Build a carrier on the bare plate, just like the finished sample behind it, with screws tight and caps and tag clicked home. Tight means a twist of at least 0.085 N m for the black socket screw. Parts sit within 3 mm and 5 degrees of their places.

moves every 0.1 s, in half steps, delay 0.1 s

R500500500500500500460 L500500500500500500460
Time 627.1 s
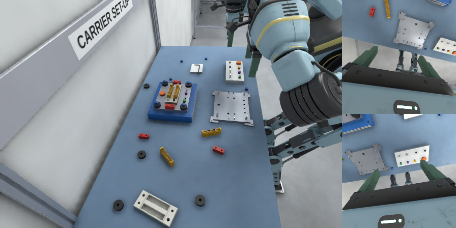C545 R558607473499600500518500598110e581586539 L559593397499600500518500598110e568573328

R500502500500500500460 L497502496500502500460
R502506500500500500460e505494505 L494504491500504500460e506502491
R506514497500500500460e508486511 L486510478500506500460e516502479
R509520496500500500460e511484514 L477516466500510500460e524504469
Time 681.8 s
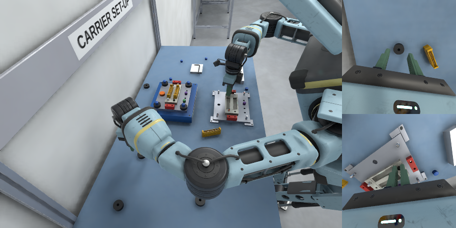C545 R555656432499600501559500581009e608598490 L453654358499600501598501480048e509603303

R500504500498618500500
R500504500498618500500e500498500
R500504500500620500500
R500504500500620500500
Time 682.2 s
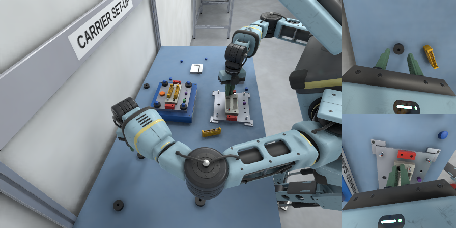C545 R555656432499600500600501505009e608598490 L453654358499600501598501480048e509603303

R500504500498620500500
R500504500498620502500
R500504500500620500500
R500504500500618500500e500498500
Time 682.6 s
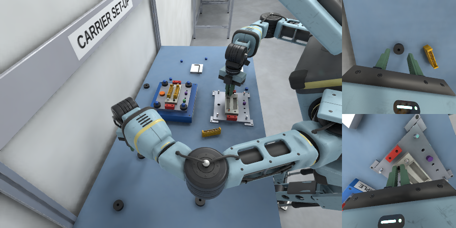C545 R556656432498600500567501426009e608599490 L453654358499600501598501480048e509603303

R500504500500620500500
R498504500498620500500
R498504500498620500500
R498504500500620500500
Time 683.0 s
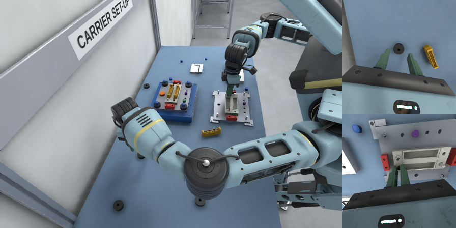C545 R556656432499600500484500401009e608599490 L453654358499600501598501480048e509603303

R498504500500620500500
R498504502500618500500e500498500
R500504502500620500500
R500504502500620500500
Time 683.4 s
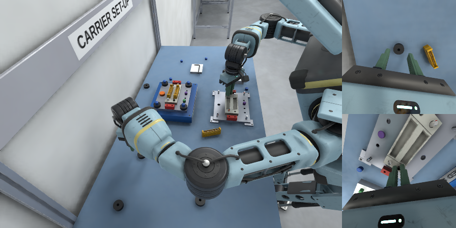C545 R556656432499600500413499450009e608599490 L453654358499600501598501480048e509603303

R500504502500620500500
R500504502500614500500
R500504502500574500500
R500504502500528500500
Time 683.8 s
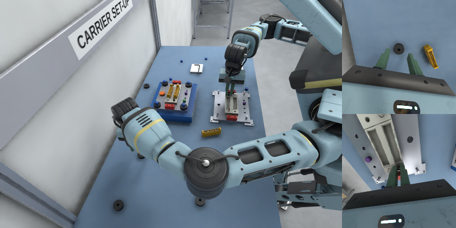C545 R555656432499600500405499532009e608600490 L453654358499600501598501480048e509603303

hold
hold
R500500500
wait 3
R500500500500500500514
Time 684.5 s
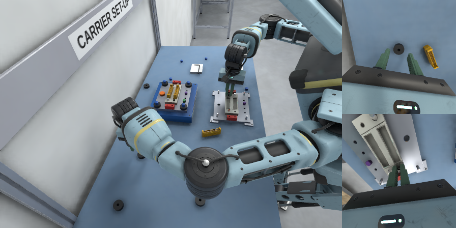C545 R555656432499600500407499536009e608600490 L453654358499600501598501480048e509603303

R500500500500500500507
hold
hold
R500500500500486500500
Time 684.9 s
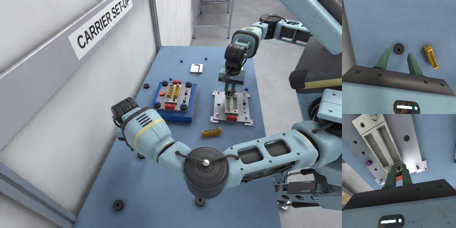C545 R555656432499600500407499536016e608600490 L453654358499600501598501480048e509603303

R500502502500442500500
R500504502500402500500
R500502500500384500500
R500500500500382500500e500494500
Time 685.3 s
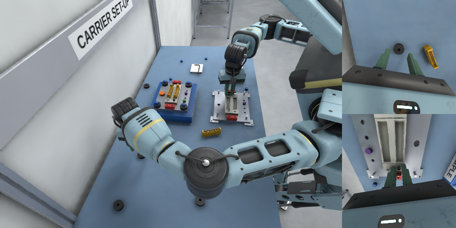C545 R555657432499600500401499487016e608601490 L453654358499600501598501480048e509603303

R500500500502380500500
R500500500502382502500
R500500500500382500500
R500500500500382500500
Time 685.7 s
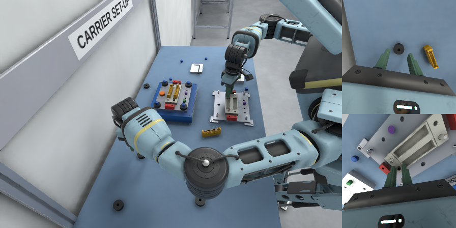C545 R555657432499600501448500415016e608600490 L453654358499600501598501480048e509603303

R500500500500382500500e500492500
R500500500500382500500
R500500500500380500500
R500500500500382500500
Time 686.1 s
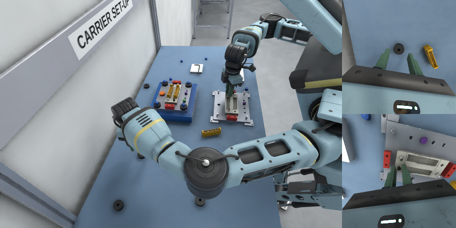C545 R556657432499600500533500406016e608599490 L453654358499600501598501480048e509603303

R500500500502382500500
R500500500502382500500e500494500
R500500500500382500500
R498498500500382500500
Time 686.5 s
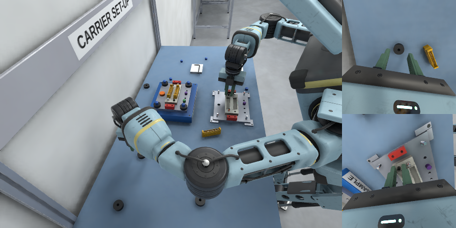C545 R556656432499600501594501466016e608599490 L453654358499600501598501480048e509603303

R500500500500382500500
R500500500500384500500e500494500
R500500500502382500500
R500500500502382500500
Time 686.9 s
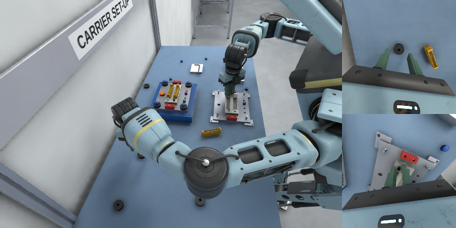C545 R555656432498600500586501551016e608599490 L453654358500600501598501480048e509603303

R500502500502380500500
R500500500500382500500
R500500500500384498500
R500500500502382500500e498494498
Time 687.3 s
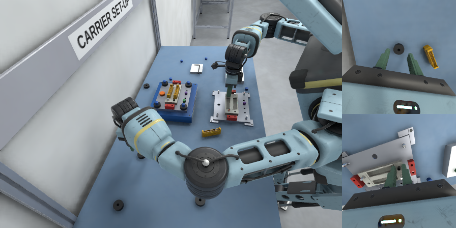C545 R555656432498600500515500599016e608599490 L453654358499600501598501480048e509603303

R500500500502382500500
R500500500502396500500 L500500500
R500500500500440500500
hold
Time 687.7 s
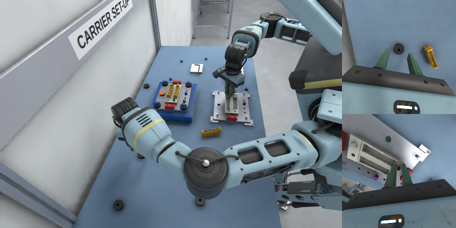C545 R555657432499600501440499580016e608599490 L453654358499600501598501480048e509603303

hold
R500500500500500500484
hold
hold
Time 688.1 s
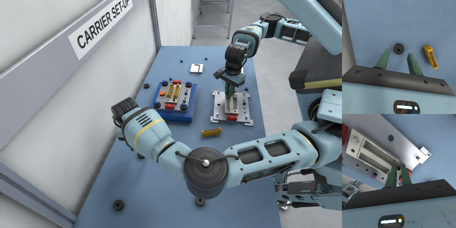C545 R555657432499600500437499578009e608599490 L453654358499600501598501480048e509603303

hold
R500500500500502500500
R500500500500536500500
R500498500500584500500
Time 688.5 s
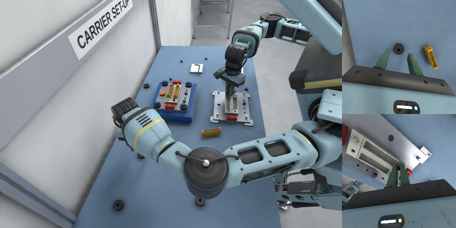C545 R555657432499600500440499580008e608599490 L453654358499600501598501480048e509603303

R500498500500612500500e500494500
R500498500498616500500
R500498500498618500500
R500498500498618500500
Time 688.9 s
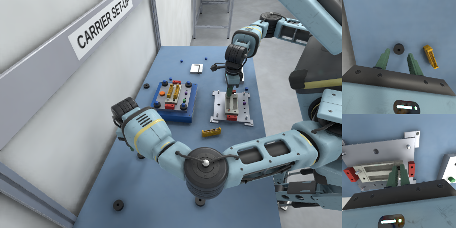C545 R555657432499600500517500599008e608598490 L453654358499600501598501480048e509603303

R500498500500618500500
R500498500500618500500e500496500
R500498500498620500500
R500498500498620500500
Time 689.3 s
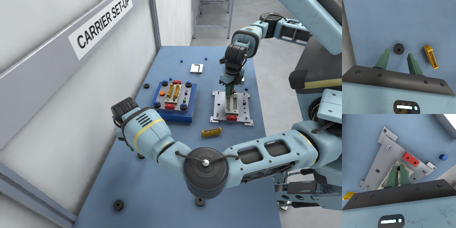C545 R555657432499600500587501549008e608599490 L453654358499600501598501480048e509603303

R500498500500616500500
R500498500500618500500
R500500500500618500500e500496500
R500500500498618500500
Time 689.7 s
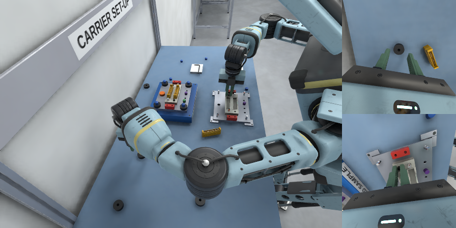C545 R555657432499600500593501464008e608600490 L453654358499600501598501480048e509603303

R500500500500620500500
R500500500500620500500
R500500500500618500500
R500500500500618500500e500496500
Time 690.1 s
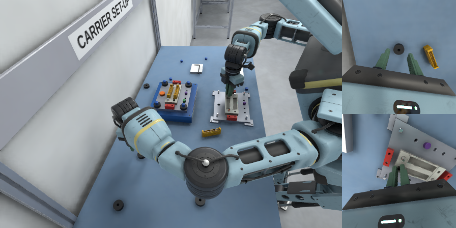C545 R555657432499600500530500405008e608600490 L453654358499600501598501480048e509603303

R500500500500618500500
R500500500500618500500
R500500500498618500500
R500500500498620500500
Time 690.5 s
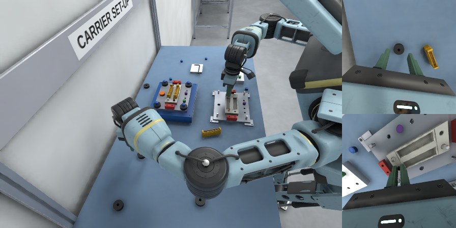C545 R555657432499600500445500416008e608600489 L453654358499600501598501480048e509603303

R500500500500618500500
R500500500500618500500e500496500
R500500500500618500500
R500500500500618500500
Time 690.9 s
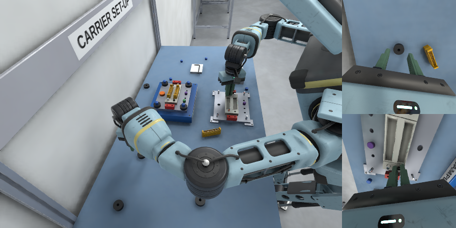C545 R555657432499600500401499489008e608600490 L453654358499600501598501480048e509603303

R500500500500582500500
R500500500500536500500
hold
hold
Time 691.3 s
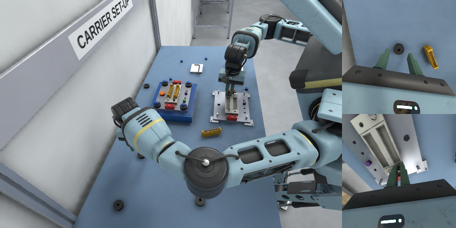C545 R555657432499600500407499537008e608601490 L453654358499600501598501480048e509603303

R500500500500500500515
R500500500500500500507
R500500500500498500500
R500500500500464500500
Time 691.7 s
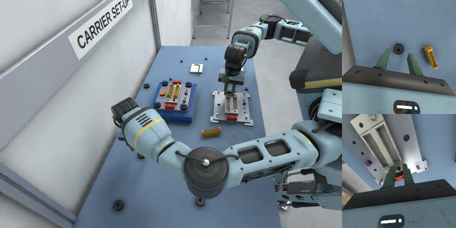C545 R555657432499600500407499537015e608601490 L453654358499600501598501480048e509603303

R500500500500418500500
R500500500500390500500
R500500500500382500500e500492500
R500500500500380500500
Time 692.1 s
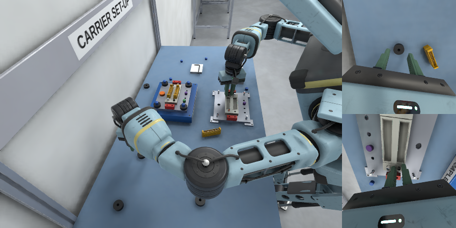C545 R555657432499600500403499476015e608601490 L453654358499600501598501480048e509603303

R500498500500380500500
R500500500500382500500
R500500500500384502500
R500500500500382502500e500494500
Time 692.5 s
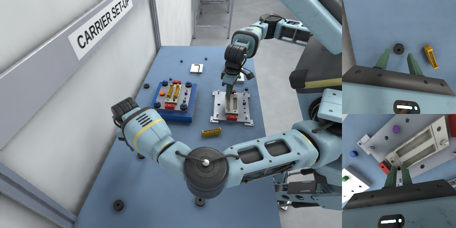C545 R555657432499600500457500410015e608600490 L453654358499600501598501480048e509603303

R500500500502380500500
R500500500502380500500
R500500500500382500500
R500500500500382500500
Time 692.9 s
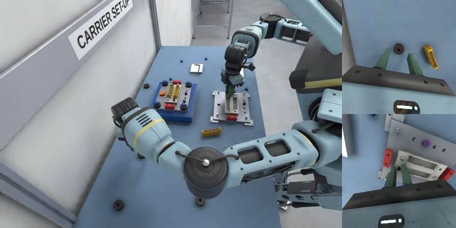C545 R556657432499600500543501410015e608599490 L453654358499600501598501480048e509603303

R500500500500382500500e500494500
R500500500500382500500
R500500500500382500500
R500500500500382500500
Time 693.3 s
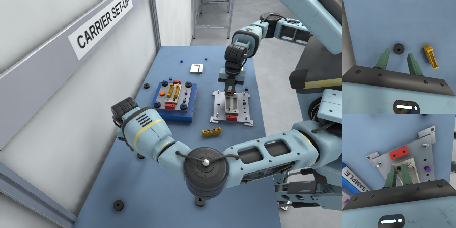C545 R555657432499600500597501477015e608599490 L453654358499600501598501480048e509603303

R500500500500382500500
R500500500502382500500e500494500
R500500500502384500500
R500500500500382500500
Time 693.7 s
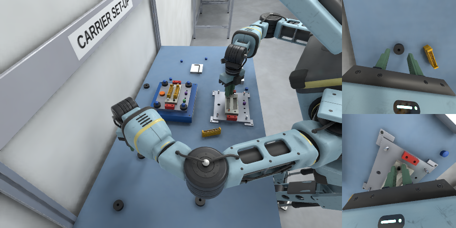C545 R555657432499600500579501561015e608599490 L453654358499600501598501480048e509603303

R500500500500382500500
R500500500500382500500
R500500500502382500500e498492498
R500500500502382500500
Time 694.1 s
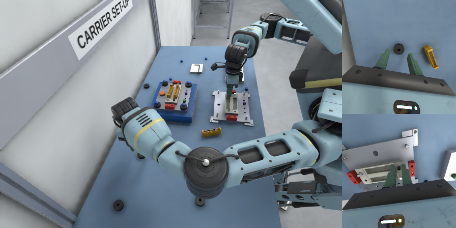C545 R556657432499600500504500600015e608599490 L453654358499600501598501480048e509603303

R500500500502382500500
R500500500500416500500
R500500500500464500500
hold
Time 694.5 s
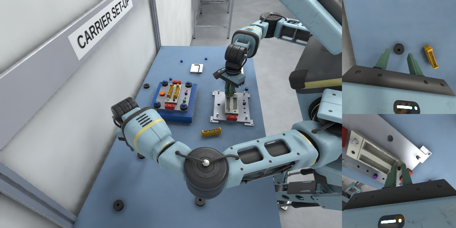C545 R555657432499600500438499579015e608599490 L453654358499600501598501480048e509603303

hold
R500500500500500500485
hold
hold
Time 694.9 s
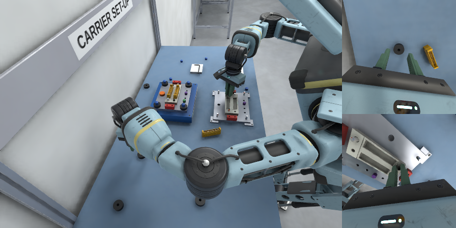C545 R555657432499600500437499578009e608599490 L453654358499600501598501480048e509603303

hold
R500500500500516500500
R500500500500560500500
R500500500498600500500e500496500
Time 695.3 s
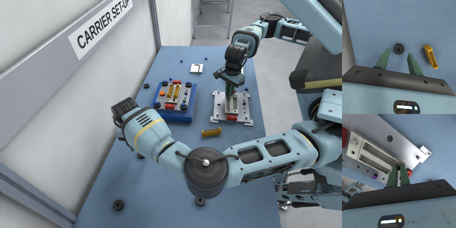C545 R555657432499600500446499584009e608599490 L453654358499600501598501480048e509603303

R500500500498614500500
R500500500498618500500
R500500500498620500500
R500500500498618500500
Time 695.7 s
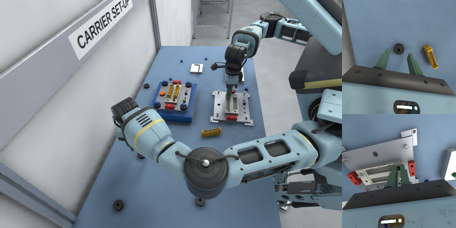C545 R555657432499600500528500596009e608598490 L453654358499600501598501480048e509603303

R500500500500616498500
R500500500500618498500e500496500
R500500500500620500500
R500500500500618500500
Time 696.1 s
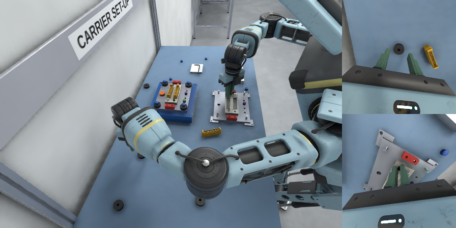C545 R555657432499600500592500539009e608599490 L453654358499600501598501480048e509603303

R500500500498618500500
R500500500498618500500
R500500500500618500500
R500500500500618500500e500496500
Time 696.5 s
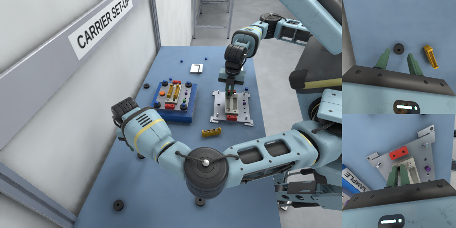C545 R555657432499600499589501454009e608600490 L453654358499600501598501480048e509603303

R500500500500620500500
R500500500500618500500
R500500500500618500500
R500500500500618500500
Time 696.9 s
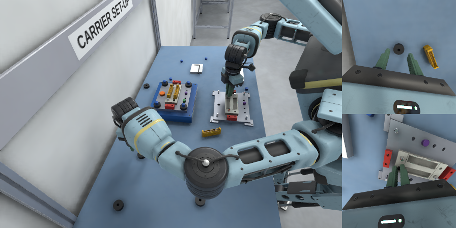C545 R555657432499600500520500402009e608599490 L453654358499600501598501480048e509603303

R500500500500618500500e500498500
R500500500500618500500
R500500500498618500500
R500500500498618500500
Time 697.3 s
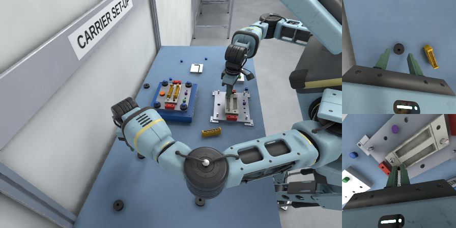C545 R555657432499600500437499422009e608600490 L453654358499600501598501480048e509603303

R500500500498620498500e500498500
R500500500500618498500
R500500500500618500500
R500500500500604500500
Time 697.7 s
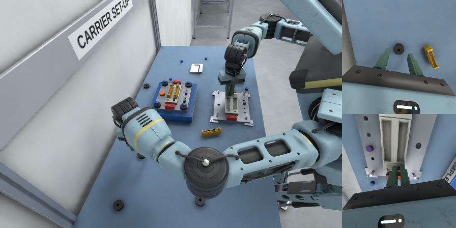C545 R555657432499600500400499500009e608600490 L453654358499600501598501480048e509603303

R500500500500558500500
R500500500500520500500
hold
hold
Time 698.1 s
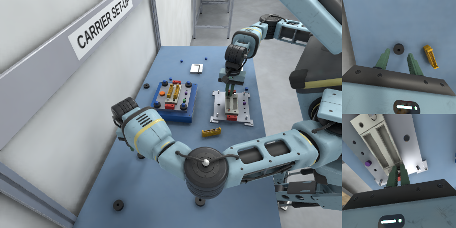C545 R555657432499600500407499537009e608601490 L453654358499600501598501480048e509603303

R500500500500500498515
R500500500500500498507
hold
hold
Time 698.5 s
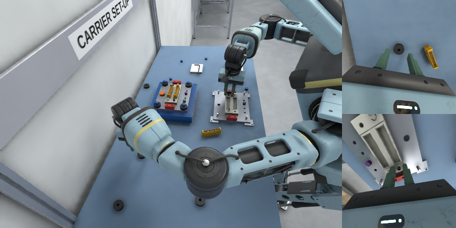C545 R555657432499600500407500537016e608601490 L453654358499600501598501480048e509603303

R500500500500484502500
R500500500500440502500
R500500500500400500500
R500500500500384500500e500494500
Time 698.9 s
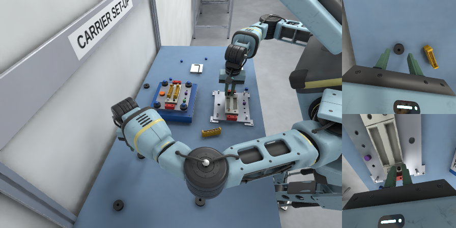C545 R555657432499600500400499508016e608601490 L453654358499600501598501480048e509603303

R500500500500382500500
R500500500500382500500
R500500500500384500500
R500500500500382502500e500494500
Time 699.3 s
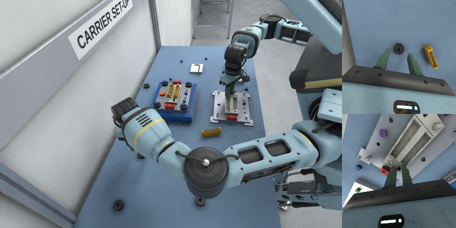C545 R555657432499600500430499428016e608600490 L453654358499600501598501480048e509603303

R500500500500380502500
R500500500500382500500
R500500500502382500500
R500500500500382502500
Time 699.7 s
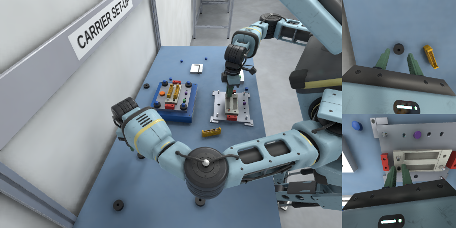C545 R556657432499600500512500401016e608600490 L453654358499600501598501480048e509603303

R500500500500382500500e500494500
R500500500500382500500
R498498500500380500500
R500500500500382500500
